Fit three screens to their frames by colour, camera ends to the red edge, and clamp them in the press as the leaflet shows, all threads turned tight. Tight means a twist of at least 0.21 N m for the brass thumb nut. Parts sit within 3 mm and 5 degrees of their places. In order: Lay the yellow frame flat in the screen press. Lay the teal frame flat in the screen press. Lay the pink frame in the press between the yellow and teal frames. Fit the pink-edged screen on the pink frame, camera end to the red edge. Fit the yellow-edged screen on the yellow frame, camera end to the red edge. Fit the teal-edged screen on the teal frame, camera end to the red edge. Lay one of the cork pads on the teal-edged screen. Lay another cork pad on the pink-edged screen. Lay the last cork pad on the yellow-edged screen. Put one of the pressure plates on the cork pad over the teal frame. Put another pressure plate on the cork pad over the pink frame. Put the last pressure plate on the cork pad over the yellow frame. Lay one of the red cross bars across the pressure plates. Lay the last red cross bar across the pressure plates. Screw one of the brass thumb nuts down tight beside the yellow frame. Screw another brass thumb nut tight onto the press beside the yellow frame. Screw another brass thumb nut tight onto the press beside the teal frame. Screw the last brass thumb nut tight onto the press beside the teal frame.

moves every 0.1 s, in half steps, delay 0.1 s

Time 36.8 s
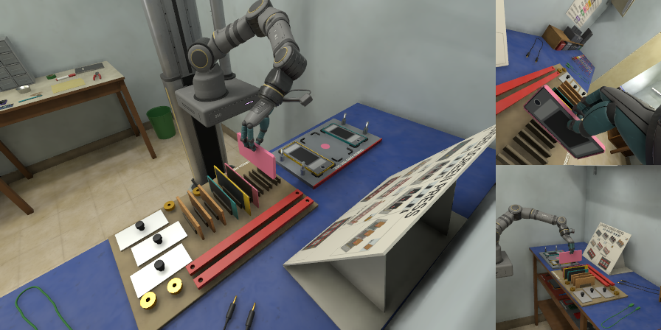C540 R499591377492600494420490440002t513531604i520546605m506545605e508533474

R558508537528500463500
R558508537528502461500
R558510537528500461500
R558510537528500461500
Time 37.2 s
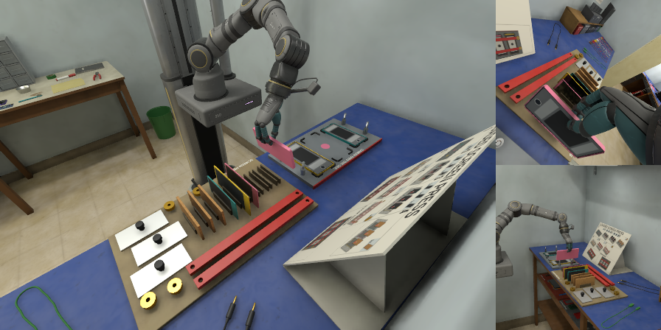C540 R510593384515598511421518441002t513531604i520546605m506545605e504528472

R560510537528500463500
R560508537528500463500
R558510539530500463500e487492485
R558510539530500461500e495502488
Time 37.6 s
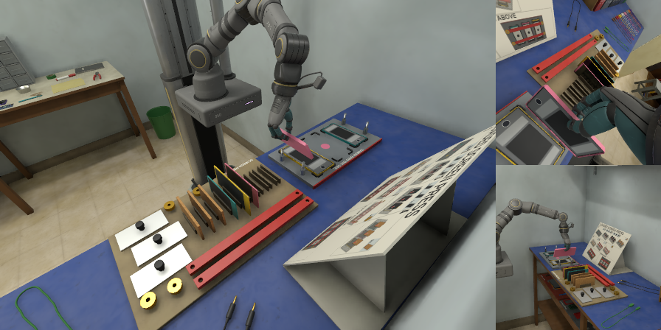C540 R522594391536589527428545447002t513531604i520546605m506545605e501525469

R558512537528502461500e501508488
R558512537528502461500e504512490
R558512537528500463500e508516490
R558512539528500463500e510518490
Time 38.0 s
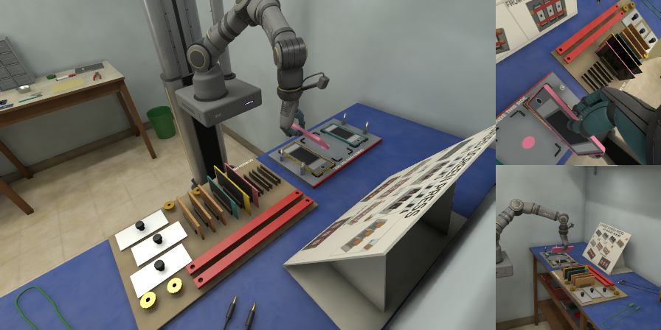C540 R533596399555573541441569457002t513531604i520546605m506545605e501526467

R560516539528500463500e512522489
R562532541526502465500e518532493
R564550541523500469500e526544499
R556564536515500479500e528546503
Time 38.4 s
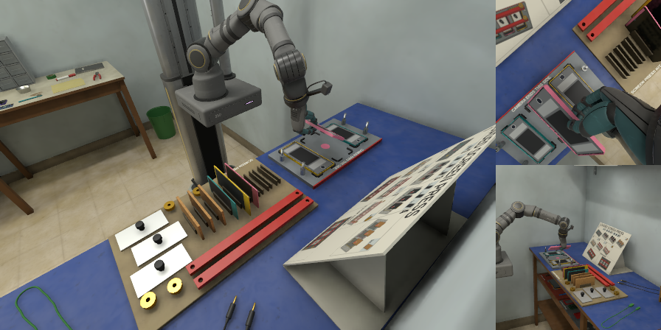C540 R544600406568552551457585469002t513531604i520546605m506545605e504532466

R543566528e522538503
R527554519
R517538513
R508522508
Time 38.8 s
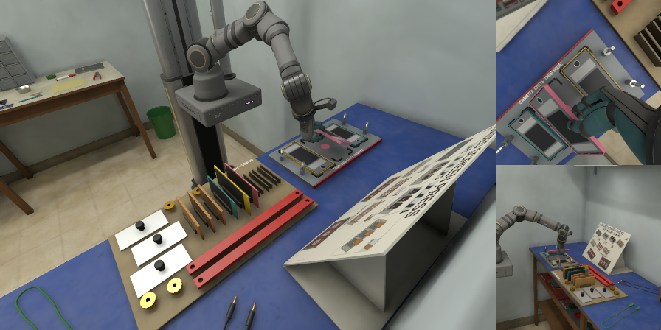C540 R551610411570548553461588472002t513531604i520546605m506545605e507537467

R504512504
R502506500500500498500
hold
hold
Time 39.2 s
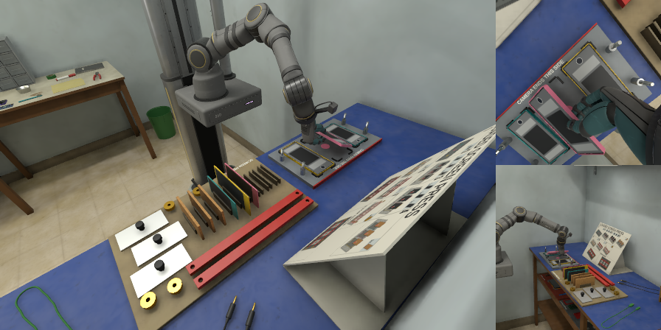C540 R552612411571547553462588472002t513531604i520546605m506545605e508538467

hold
hold
R498512498498498498500i499496498m499493496
R498524498496496496500
R498530498496496496500
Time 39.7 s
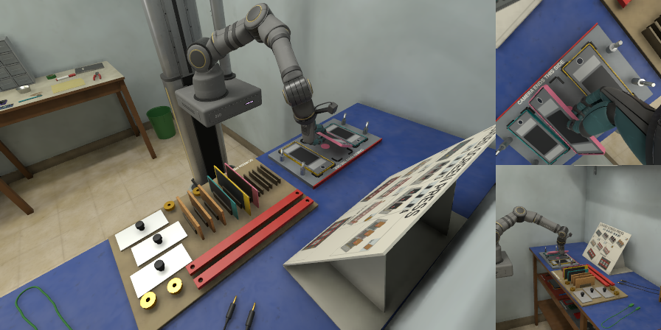C540 R552613411571547553463588471002t513531604i520546605m506545605e508539466

R498522498
R498514498496498502500
R498508500494500506500
R500506500489500515500
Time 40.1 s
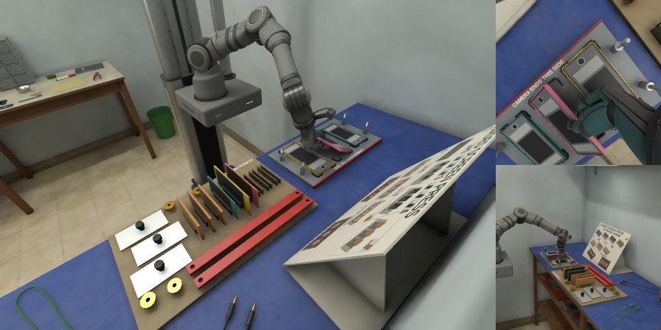C540 R551617411570548553464588468002t513531604i520546605m506545604e509540467

R500506500483500523500
R500508500479500527500
R500508500479500529500
R500508500481500525500
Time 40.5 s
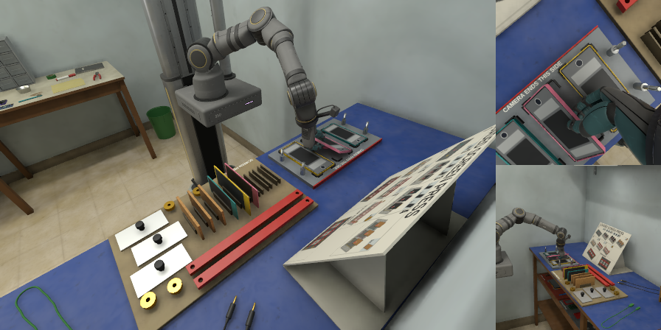C540 R551619411563562547453579460002t513531604i520546605m506545605e511541472

R500506500485500521500
hold
hold
hold
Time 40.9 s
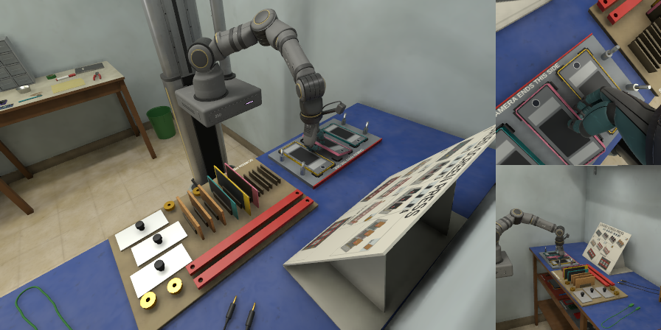C540 R551620411556572542445570454003t513532604i520548605m506547606e513543475

Rt500496500i500499500m500499500
Rt499491501i500499500m500499500
Rt499489502i500499500m500499500
Rt499489502
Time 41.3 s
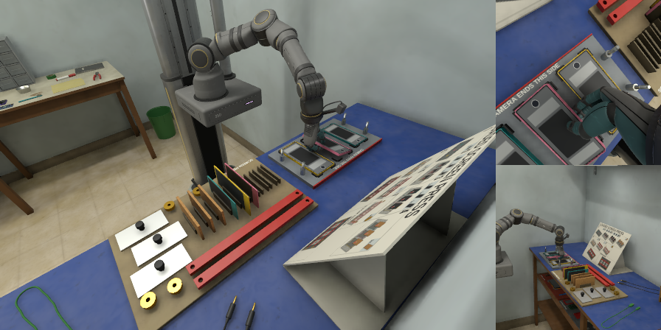C540 R551620411556572542445570454009t512525604i520548606m506547606e513543475

Rt499489501
Rt499490500
Rt498491500
Rt498491499
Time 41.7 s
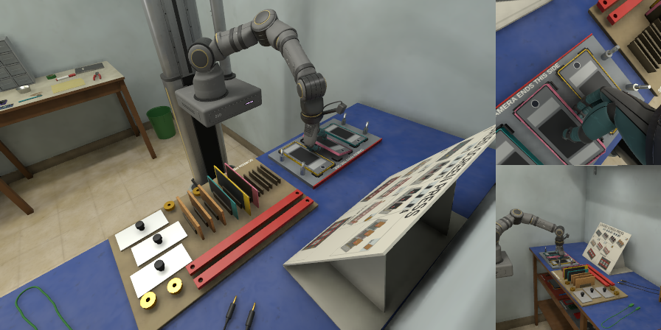C540 R551620411556572542445570454021t511514605i520548606m506547606e513543475

Rt499493499
Rt499495499
Rt500498500
hold
hold
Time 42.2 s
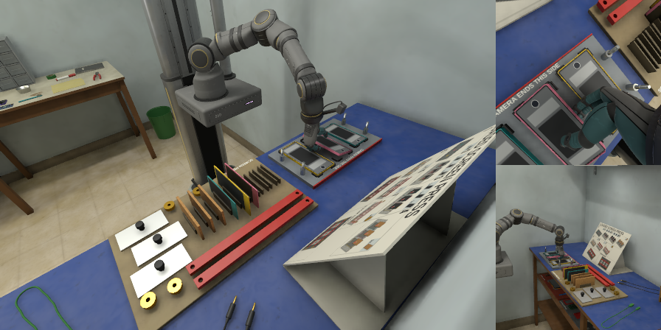C540 R551620411556572542445570454028t510507605i520548606m506547606e513543475

R500500500491500512500
R502500500481500527500
R502500502474500537500
R502500502472500539500e511520534
R502500502470500539500e507512526
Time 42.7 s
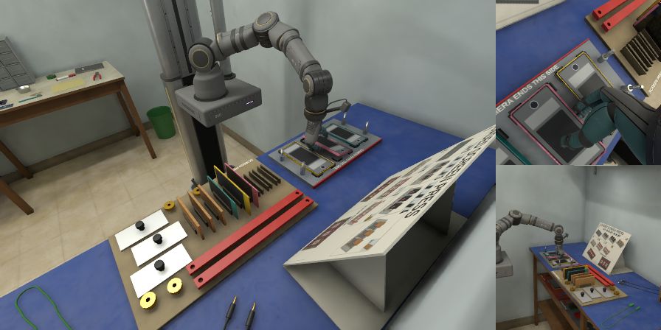C540 R551621410544583533435555448028t510507605i520548606m506546606e515547481

R502500502472500537500t500500499
R500500500473500529500e507518524
R496500498479500521500
R494500496486500511500e501500512
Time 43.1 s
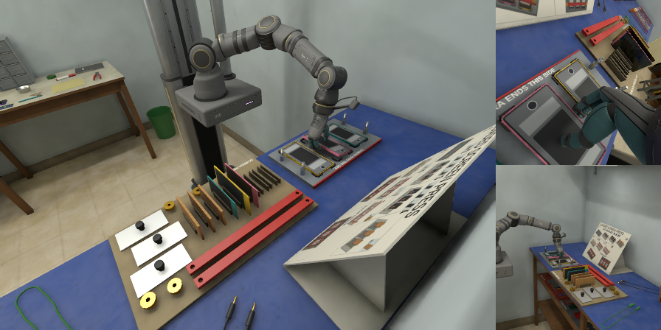C540 R550621410525595518426531440027t510507604i520548606m506546606e516549484

R492500494492500504500
R490498492t500501500
R490498492
hold
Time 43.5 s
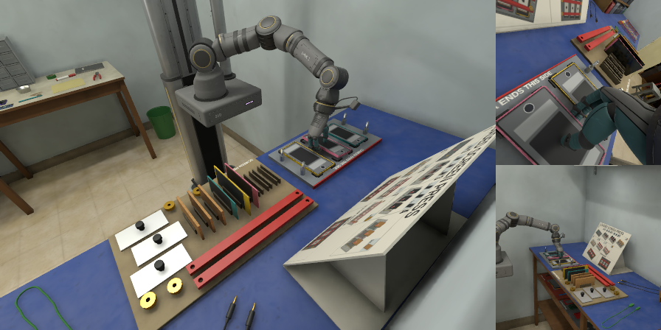C540 R549622409522597513425525439027t510507604i520548606m506546606e516549485

hold
Rt500499500
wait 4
R496476496t503511501i500504500m499506500
R492450494t503517501
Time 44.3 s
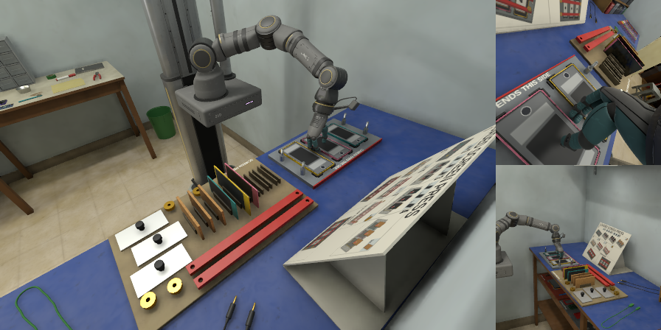C540 R549621409522597514425525439026t510508604i520548605m506547606e516549485

R483416489t503517500m500505499
R471404483498500504500t501504499i500501499m500501499
R448416466492500510500t501505498i499498499m500497498e488460499
R424442451489502519500t500503500i500501500m500501500
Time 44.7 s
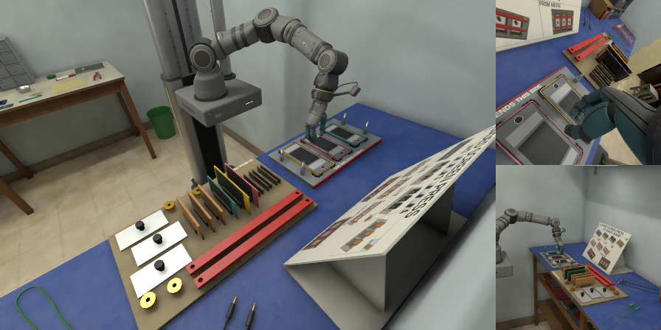C540 R544606406520597512425523439016t513522604i520550605m505551605e514542486

R407466438485502523500t500507499i500499500m500499500
R399476434483502525500t501510498i500497499m500497499
R397482434483502525500t501512496i499494498m500495498
R397484434483502525500t501510497m500495498
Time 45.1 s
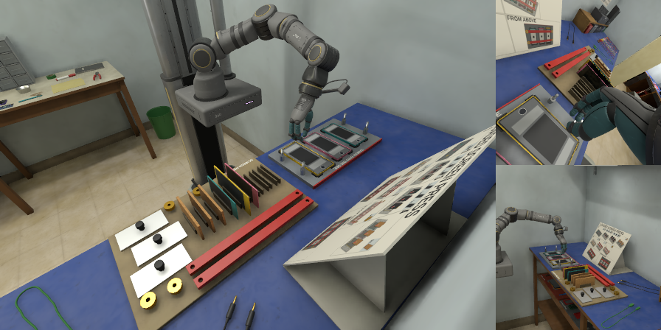C540 R527601395507600503422507438003t514532602i520548604m505548604e514541484

R397486433483502527500m500498499
R397486433481502527500t499492503i501506502m500505502
R397484433481502525500t499492503e499510474
R397488434483502525500t499492503e495504468
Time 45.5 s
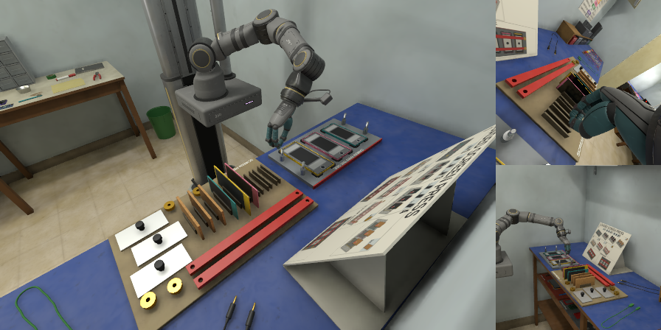C540 R509598383491599492421488439006t513531603i520550605m505550604e514544480

R399498434485502521500e494508460
R405512436489502517500e490506454
R419520444492500510500e490506454
R438524455
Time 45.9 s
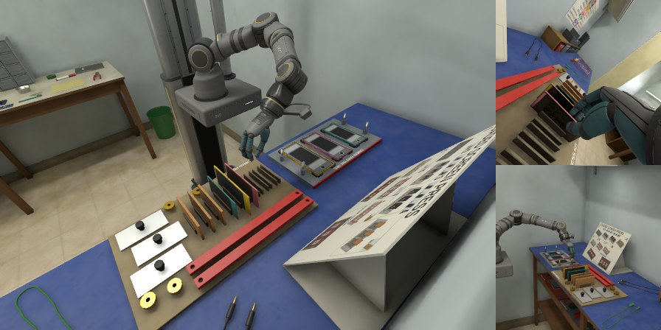C540 R492599372480597485423476442012t513527604i520552605m505551605e512545473

R459520470
R473514481
R483508489
R490504492
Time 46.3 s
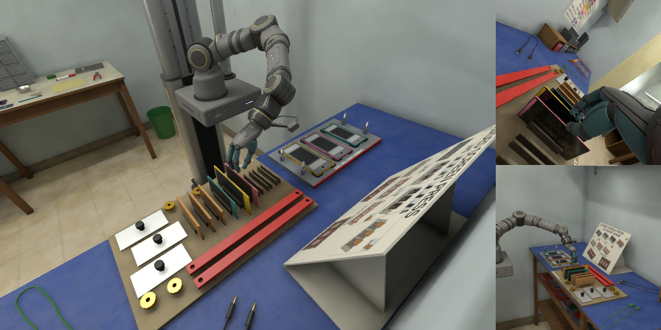C540 R486602367480597485423475441012t513527604i520552605m505551605e511546469

hold
hold
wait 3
R500518500
R500534500498502500500
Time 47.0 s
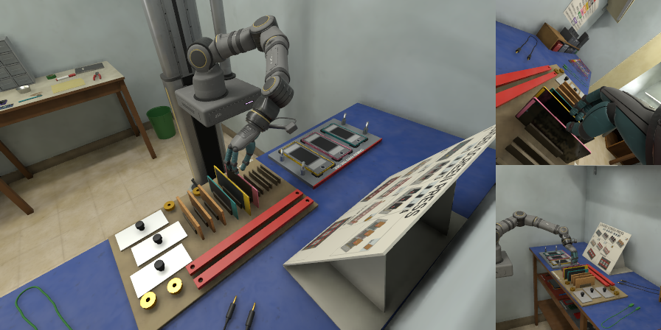C540 R485603367480597485423475441012t513527604i520552605m505551605e511546468

R500546500e502518494
R498542500e498506492
R498528500
R500514500
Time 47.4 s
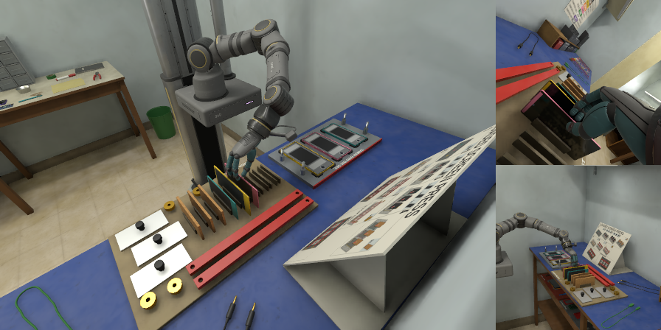C540 R485610367479597484423474442012t513527604i520552605m505551605e511548467

hold
hold
hold
Rt500502500i500497500m500498500
Rt500505500i500495500m500496500
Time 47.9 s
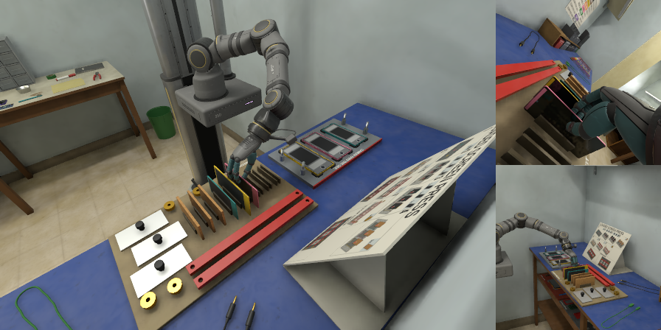C540 R485611367479597484423474442011t513527604i520551605m505551605e511549467

Ri500495500m500496500
Rt500504500i500495500m500496500
Rt500504500i500495500m500496500
Rt500504500i500495500m500495500
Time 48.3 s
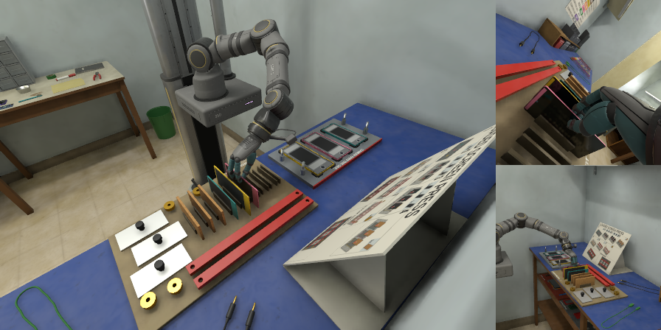C540 R485611367479597484423474442001t513532604i520546606m505546605e511549467

Rt500501500i500497500m500499500
Rt500505498i499497498m500499499
R498500500t501510496i498495497m499497497
Rt501513495i498495497m499496497
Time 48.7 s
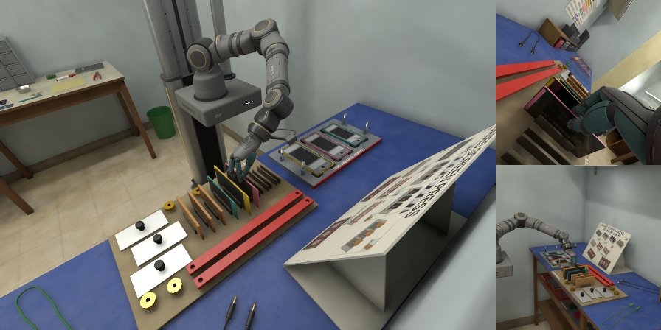C540 R485611367479597484423474442000t513533604i520544606m505545605e511548467

hold
Ri498493498m500495498
hold
hold
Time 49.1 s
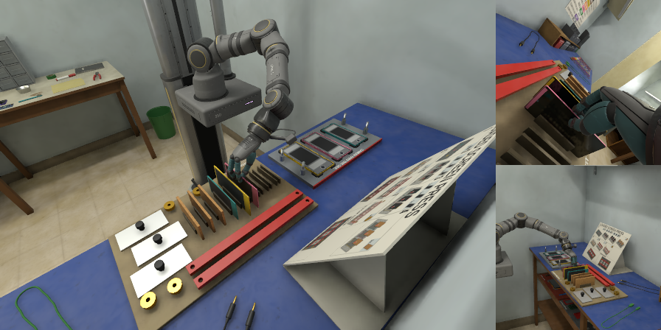C540 R485611367480597484423474442000t513534604i520544606m505545605e511548467

hold
R500474498
R500448498
R498424500
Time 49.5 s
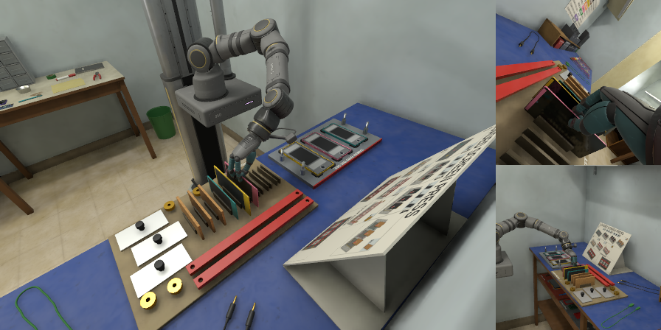C540 R486607367480597484423474442000t513534604i520544606m505545605e511547467

R500416502502500498500
R514420509508500492500
R531432519513500483500
R547460532521500475500
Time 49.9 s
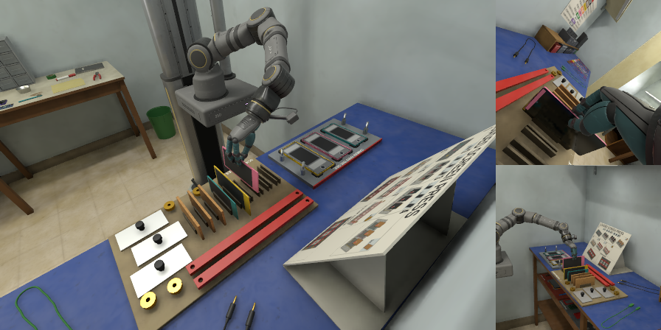C540 R488594369484598487422479441000t512534604i520544606m505545605e509538469

R558484539525500467500
R564502543528500463500
R566506543528500463500
R568508543528500463500
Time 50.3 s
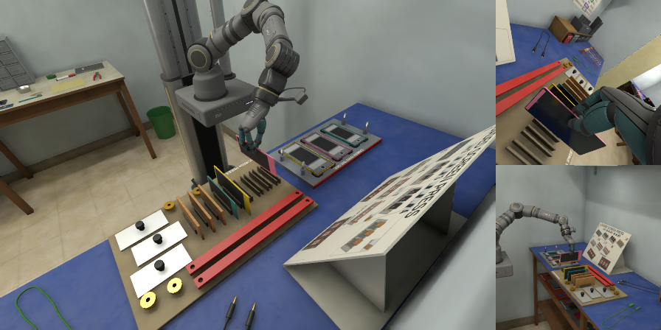C540 R499593376504600502420505440000t512534604i520544606m505545605e505530469

R568508545528500463500
R566508545530502461500
R566508545530502461500
R566508543528500461500
